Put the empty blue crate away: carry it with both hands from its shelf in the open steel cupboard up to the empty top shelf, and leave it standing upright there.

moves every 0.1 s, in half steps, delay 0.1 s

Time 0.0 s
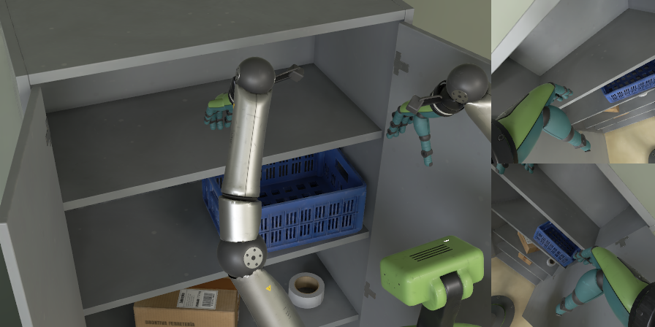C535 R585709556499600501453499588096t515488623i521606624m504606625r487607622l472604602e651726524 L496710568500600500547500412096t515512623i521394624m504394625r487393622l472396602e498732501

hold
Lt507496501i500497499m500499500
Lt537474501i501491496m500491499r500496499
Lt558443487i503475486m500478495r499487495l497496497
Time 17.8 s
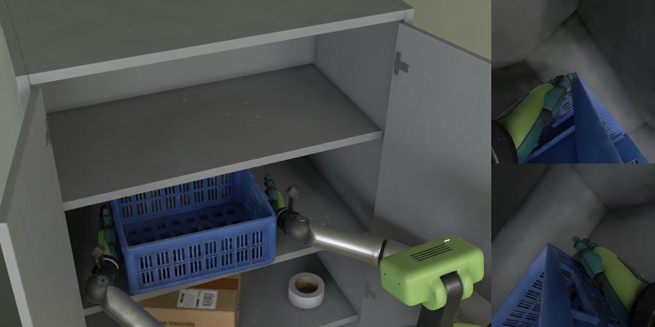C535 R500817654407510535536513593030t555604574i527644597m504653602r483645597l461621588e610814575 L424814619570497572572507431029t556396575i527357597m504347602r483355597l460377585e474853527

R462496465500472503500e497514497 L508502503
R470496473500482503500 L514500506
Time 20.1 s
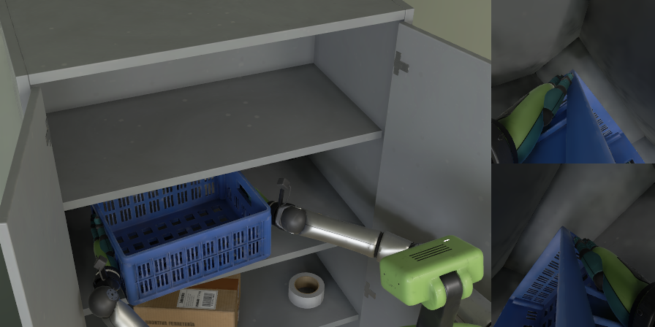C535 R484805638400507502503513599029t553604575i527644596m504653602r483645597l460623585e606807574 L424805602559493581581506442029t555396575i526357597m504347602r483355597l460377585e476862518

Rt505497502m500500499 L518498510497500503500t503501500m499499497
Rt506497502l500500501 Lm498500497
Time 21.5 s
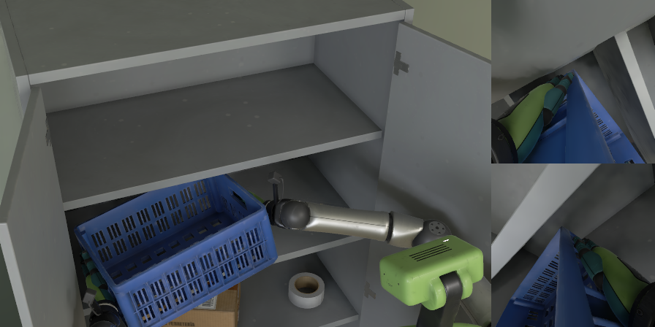C535 R482789605404526494500521598030t554604574i527644596m504654602r483645597l460623585e612787573 L425798565551487585584484448030t557396574i526356596m504346601r482355597l460377585e474868501

R518470388491514477500t506496501e493410459 L545476438483514492500
R522470390490514479500t506497501r500500499e491408449 L549474442483516492500i501502503m500501501
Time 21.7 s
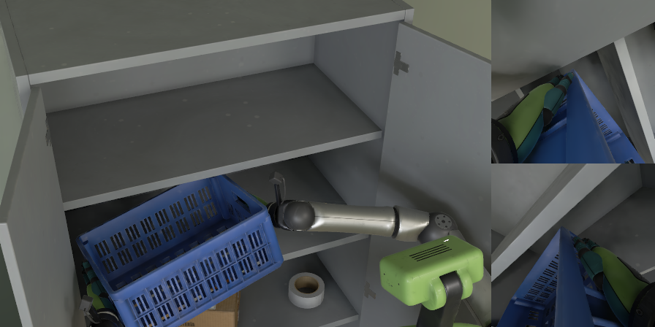C535 R485786595405531496504525597030t554604574i527644596m504654601r483645597l460623585e614778571 L427797556553487584580476446030t557396574i526356596m504346601r482355597l460377585e472867498

R525468395490516482500t507497502i498496505r500499500e493404439 L549468447484516493500e470472459
R525462398493516482500t501499502e493400428 L549460450486516497500e467468439
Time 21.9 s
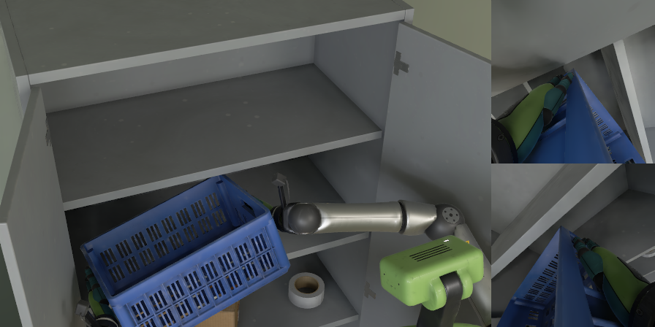C535 R488783587406535498509528596030t554604574i528644596m505654601r483645597l460623585e615770568 L430795551556488582577471444030t557396574i527356596m505346601r483355597l460377585e470865495

R522448409500514486500t502498502r500499502e494402418 L548444457492514503500i500503503m500502503r500501501e466460435
R517436426506512491500t498499502m500498503e495416422 L542428472499512507500i500504503m500503503e467456462
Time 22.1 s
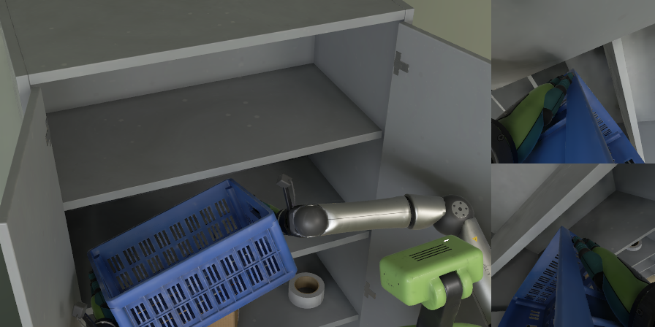C535 R494778576408540502516533593030t555604574i527644596m504654601r482645596l460623585e617759562 L434792542560489579572464440030t557396574i527356596m504345601r482355597l460377585e467862489

R505430452514508497500t498500502i499495506e494442438 L535418490509508511500t501502502i500503503m500502502e470454490
R494428475521502501500m501497503r500499501e490462453 L527412504517502517500m500501501
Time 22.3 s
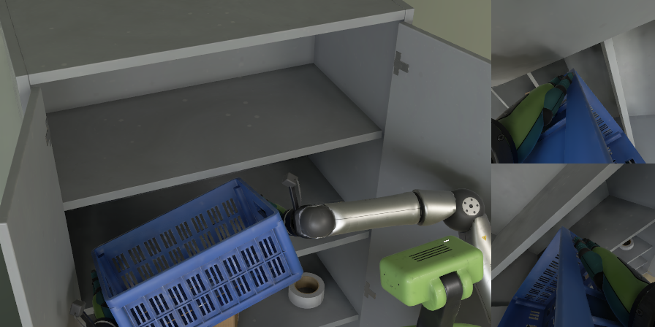C535 R498771569409541506520532593030t553604574i526644596m503654601r482646597l460623585e620750556 L436785538563488577569463438030t557396574i527356597m504346601r482355597l460377585e464858485

R484432493524500504500t497500502m502497503r500500499e489476466 L520414514520498520500t500501502m500503503
R480438500524498507500t500499502i501494506r501500500e486484475 L518420518520496520500i500503503
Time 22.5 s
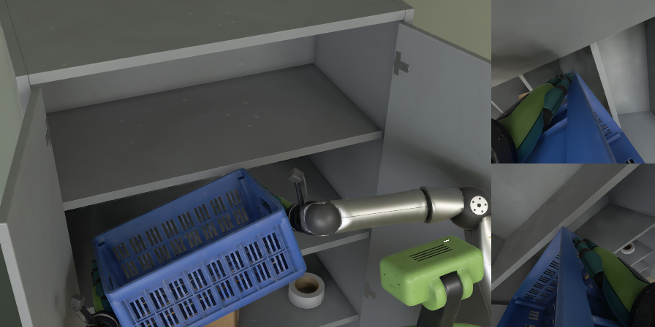C535 R499764567408539508520528594030t552605574i525645596m502654601r482645597l460623585e621746552 L437779537564486576569468436030t556396574i527356596m505346601r483355597l460377585e461854485

R480440503523498508500m503498503r501499501e486486477 L518422518520494520500
R482440501523498508500t501498502 L520422517520494520500r500501502e485468518
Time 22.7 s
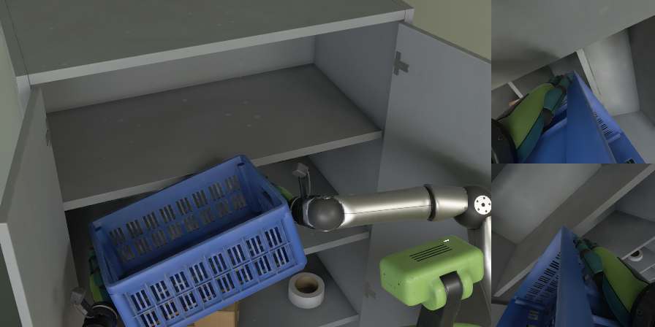C535 R499755568406533509516519597029t552605574i525645596m502654601r482646596l460623585e623745551 L437769539563482575572478434030t555396575i526356597m504346601r482355597l460377585e459851486

R484438496524500507500t501498501i502494507m504497504r500499501 L523420511520494520500t502502501r500501501
R487436490524500507500t502498501 L525418508521494518500i501503504
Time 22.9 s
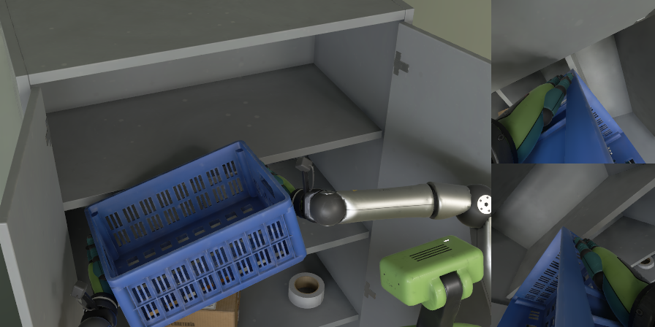C535 R498748569404528510514512598029t552605575i525644596m503654601r482645597l460623585e624744550 L436762540563480575574487435029t555396575i526357597m504346601r482355597l460377585e458848488

R497430477524502507500i503494507m503497503 L534416500521498518500i501503504
R508424463523506506500t502499502i502494506m502496503e500468455 L542412491520500517500t502502501i500503503m500503504
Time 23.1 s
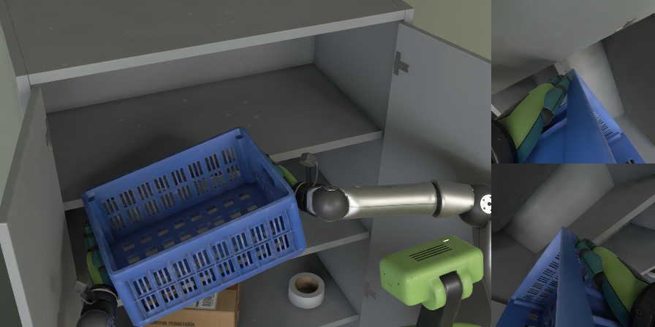C535 R499741570403523510512504599029t551605574i526644596m505654602r482645597l460623585e625743549 L437754540562476575576496435029t555396575i527357597m505346601r483355597l460377585e457845489

R520428449520510503500i502495505m502497502e504460445 L551420486517504514500t501501501i500503503m499503504
R524436442518512501500t500499501i502495505m501498502e507462445 L555432484513508510500
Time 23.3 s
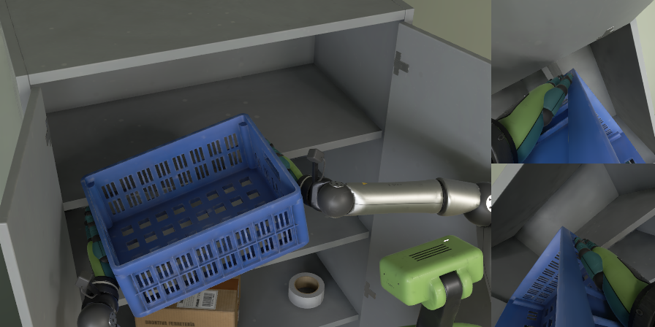C535 R501732567403519512512497599029t552605575i526644597m505653602r482645597l460623585e627740547 L439745538563473573576504436029t554396575i528357597m505346601r483355597l460377585e455841490

R524450448514514500500i502494506 L555446493510510507500
R521462456511516497500 L552458498507510507500i499502503
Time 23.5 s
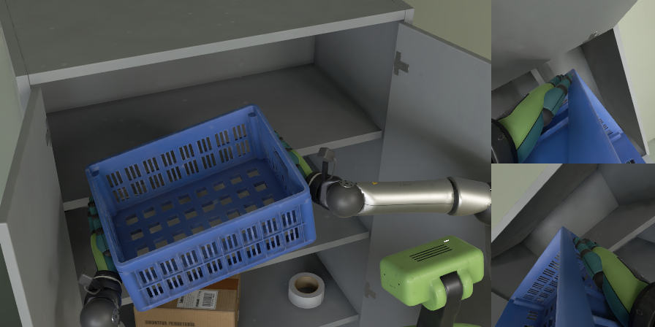C535 R506725562403516516515492599028t552605575i526644596m505653602r482645597l460623585e631736542 L442738536565470569574509434029t554396575i528357597m505346602r483355597l460377585e454838489

R508480469t501499501 L544472501504508507500t502501500
R493494482506508497500i503494506 Lm499503503
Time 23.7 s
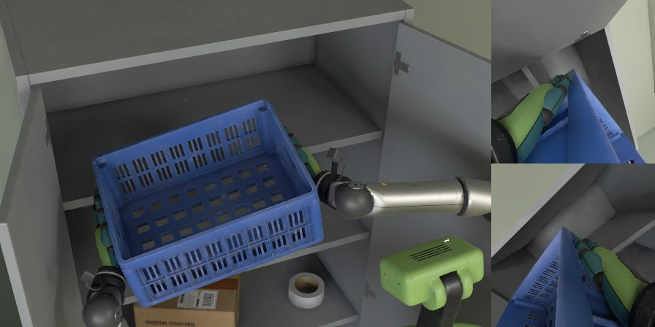C535 R510720558403515520519488598029t551605575i526644597m505653602r482645597l460623585e633734539 L445734535568467566572511431029t554396575i528357597m505346602r483355597l460377585e453836490

Rt500500501m500498503
Lm499504504r499500501
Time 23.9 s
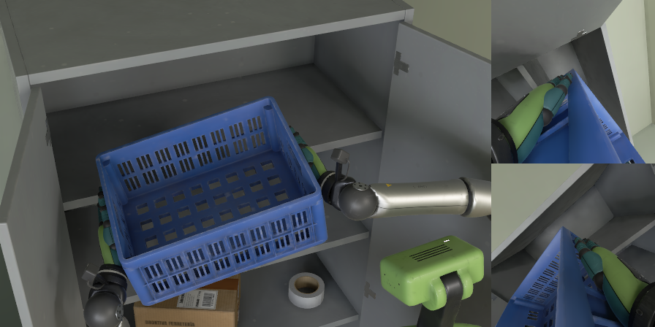C535 R512719557404515522520487597029t551605575i526644596m505653602r482645597l460623585e634733538 L447733535569466564571512430029t553395574i527356597m505346602r482355597l460377585e453836490

L525490506
R491498489503510497500m500498502 L531484508499502507500i499503503m498504504
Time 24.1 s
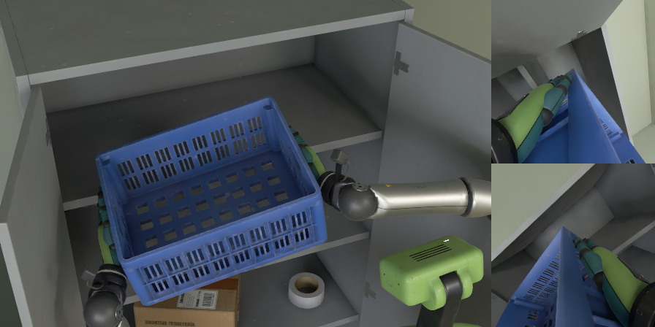C535 R511719557404515522520487597029t551605575i526644596m505654602r482645597l460623585e634733538 L446734535569466564571512430029t553395574i527356597m505346601r482355597l460377585e453836490

R504490482503514497500t499500501m500499501 L538478513500508508500r500503503
R517482477506518497500 L550470521503512508500i499502502r501504504
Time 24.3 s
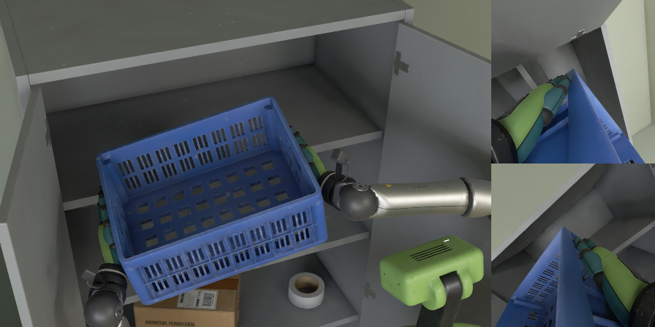C535 R512718557404515523521487597028t551605575i526644596m505654602r482645597l460623585e634732537 L447733535569466564570512430029t553395574i527356597m505346601r482355597l460377585e453836490

R524480482508522497500t501499501i504493507m501497502e494478452 L555468532504516507500t504501500m499504505r501503502
R527480490510526499500 L558470549507520507500r501500499
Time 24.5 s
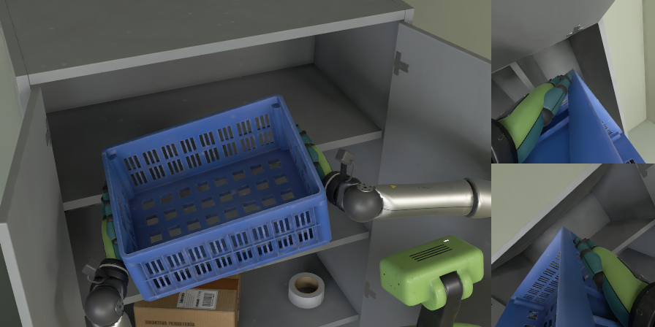C535 R516716555405515527525486596028t551605575i526644596m504654601r482645597l460623585e636731535 L449731537572466560567514427029t553395574i527357597m504347601r481355598l460377585e453834490

R527484498513528499500t502498500m501497503 L558474566510522507500
R523488514514530497500i504493508m500496504 L558478583513522507500t504502501r501501501
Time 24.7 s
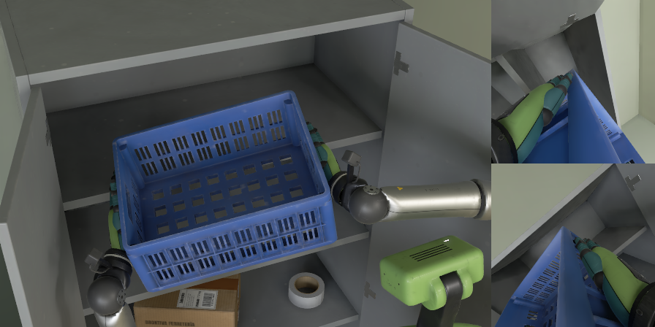C535 R519714554406514532530484594028t551605574i526644596m504653601r482645597l460623585e638729531 L452729540575465555563515424029t554395574i526356597m504346601r482356598l460377585e452833490

R517492525514530497500t500499501 L557482593513522507500r501500500
R507496535511526497500 L550480589509520508500t503502501r500500501
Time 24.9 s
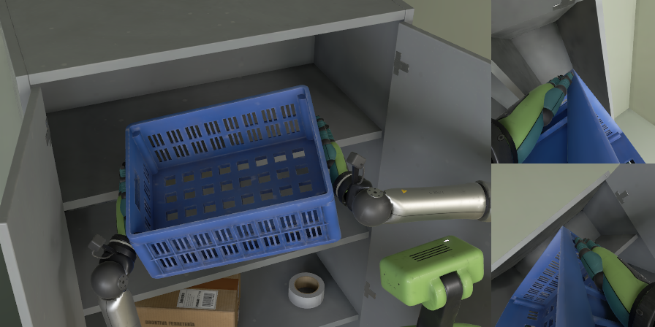C535 R525711556410511543540480589028t550605574i527644596m505653601r482645597l460623585e639728528 L457727550581462545554520419029t556396573i526356597m503346602r482355597l460377585e452832492

R497498542507522499500m499496504 L543474585503516508500t503502501m501504505r500499500e487440496
R489498545501518501500t500500501e462512519 L536472572499510510500t502502501i501503503r500500501e486428489
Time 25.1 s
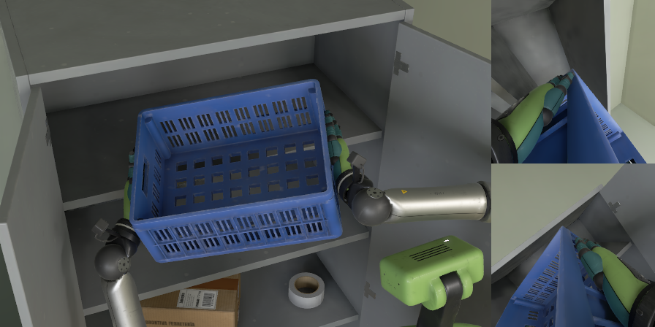C535 R529710560414509550547477585028t550605574i527644596m505653601r482645597l460623585e640727527 L460726560585461536547523415030t558396573i526356596m503346601r482355597l460377585e452829494

R480500543497512503500t499500501m499497504 L524470552496504513500t501501501m501504504e487426487
R472502543494506503500 L513468532493498513500m500503503e493436499
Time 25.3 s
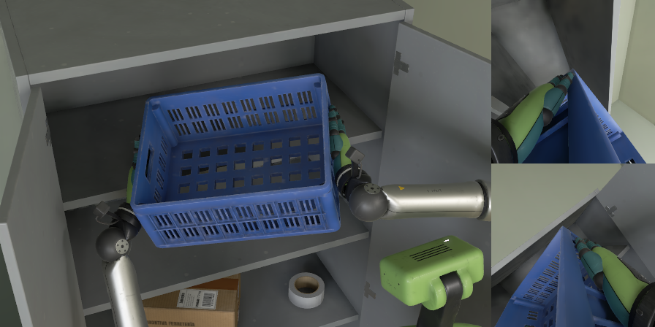C535 R530709565416508554552477583028t550605574i527644596m505653601r482645597l460623585e639728530 L461723568587463532543524413030t557396573i527356597m504346602r482354597l460377585e450822494

R469500537493504504500t499500501i504493507 L509468520490496513500r500501501e499452521
R469498537489504506500 L509468520489496514500t501501501m500505505e504458544
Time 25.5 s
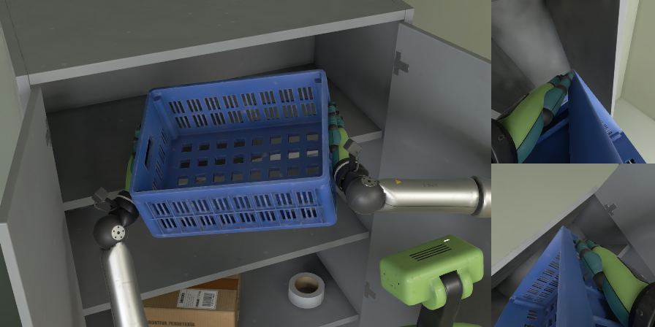C535 R529708569417508555552480583028t549606574i526644596m504653601r482645597l460623585e637730532 L460721572588466533542523412030t557396574i527357596m504346601r482354597l460377585e450816494

R463498543486502509500 L504462521486494517500t500501501e510450558
R458498545483498509500i504493507e453514510 L497454514482490518500r500501500
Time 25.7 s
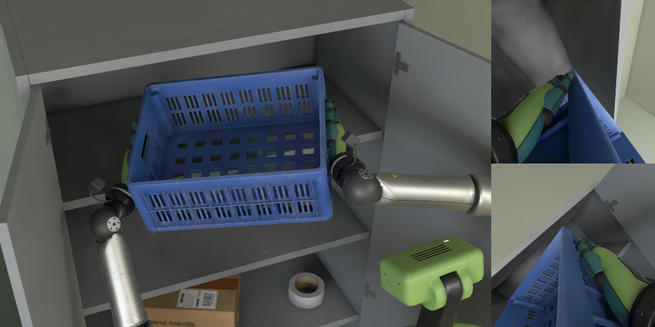C535 R528708573416508554552486584028t549606574i526644596m504653602r482645597l460623585e636731534 L458719575589470535542520411030t557396574i527357596m504346601r482355597l460377585e450812499

R452500543482494510500t501499501m501497504e453516510 L494452503482488518500t500501501
R451500538482492510500i505493507e452518514 L496456496482486518500t500501501i500503504
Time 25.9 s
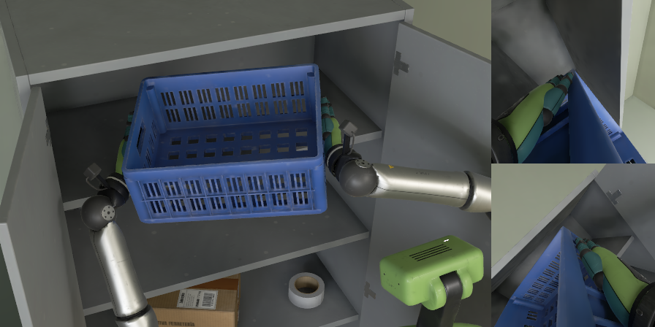C535 R526707576415507552551491585028t549606575i526644596m504653602r482645597l460623585e633732536 L456716577589475538543517411029t556396574i527357596m504346601r482355597l460377585e451806505

R449502540483490509500i505493507m501498503 L496462496482484518500t500500501r500501501
R449504545484488507500 L499468501483482514500i499503504
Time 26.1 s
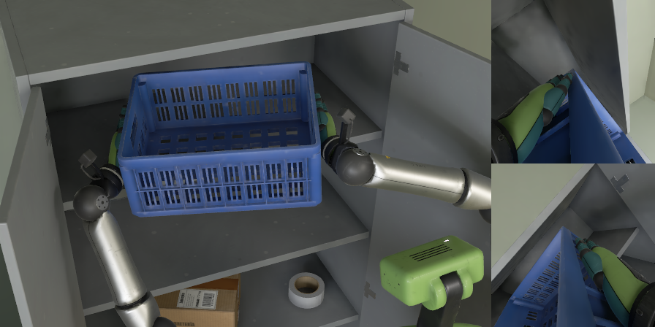C535 R523707581412507547547500588028t549606575i526643597m504653602r482645597l460623585e631734539 L453712577588481544546513412029t554396574i527356596m505346601r482355597l460377585e453798508

R448504564487486504500t501500500m500499502e446530523 L499474518486480511500t502501501
R447508579492488500500e442532519 L499486541490484510500t503502501i500503503m500505506r501500501
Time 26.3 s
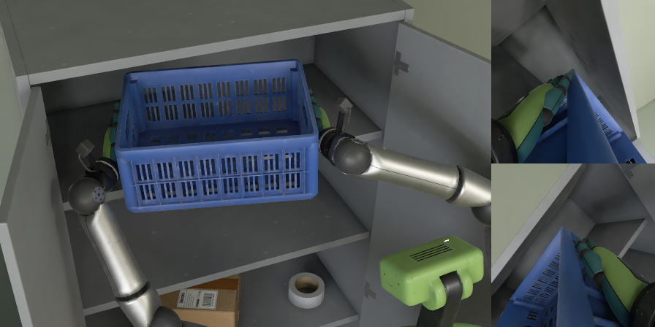C535 R518707586408506539540509591028t550605575i527643597m505653602r482645597l460623585e629737543 L449708577585489552553508415029t554395574i526356597m504346601r482355597l460377585e454792509

R454522584494496497500e438532514 L500504571493492510500i501502502
R461536579497504497500t502499500m500497503 L503522590496500507500
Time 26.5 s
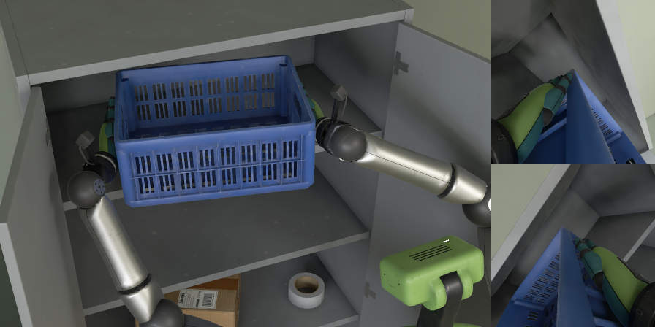C535 R515707593406506534535512593028t550605575i527643597m505654602r482645597l460623585e625740546 L446707579582492557557506418029t554395574i526356597m504346601r482355597l460377585e456788511

R472542582499506499500t503498500m500499501 L513532598499502507500i500503503r500501501
R481544588500504500500m500498502 L524534595499498507500t504502500r499500500
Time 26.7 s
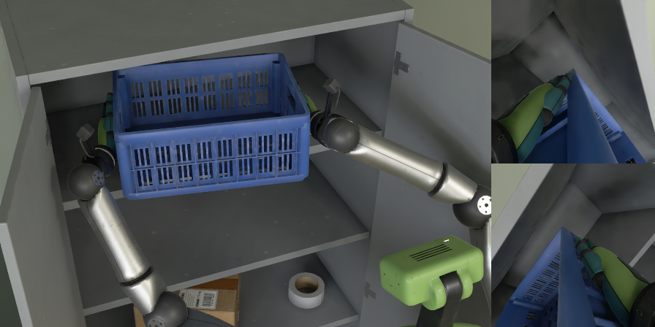C535 R512710604405507532532514593028t551605575i527643597m505653603r482645597l460623585e622744549 L443710589581494559559505419029t554396574i527356596m505346602r483355597l460377585e457787515

R488542589501498499500t503499500m499499500 L534528585499494507500
R489536588503494497500t504499500i503494506e466542526 L540526573500490506500
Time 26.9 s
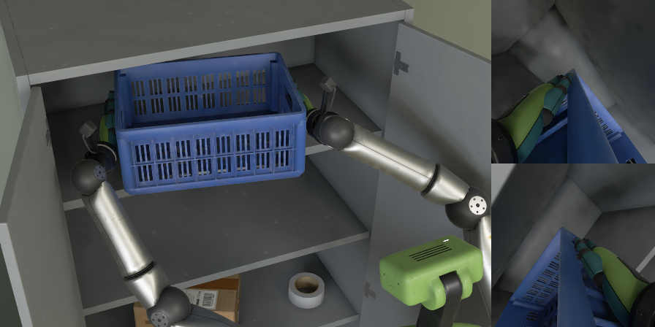C535 R511715615405506532532515593028t552604575i528643598m505652604r482645597l460623585e620749554 L443715599580495560560505420029t554396574i527357597m505347602r483355598l460377585e459788518

R488532578503492497500t504499500e462540516 L538524563500490506500t502501500i499503503
R488530564501494496500i503495505m499500499 L537522554500492506500m498505505
